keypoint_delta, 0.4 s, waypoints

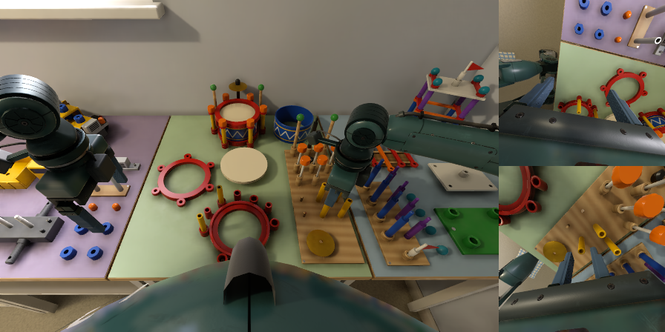R 201 445 305, 0 100 0, 50 0 87, 32. L -269 360 235, 1 100 1, 0 -1 100, 100. Base. Head 0 48. Camera 545, 0 74 67, 100 0 0

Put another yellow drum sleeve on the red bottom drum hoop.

R498538499501501500501500500
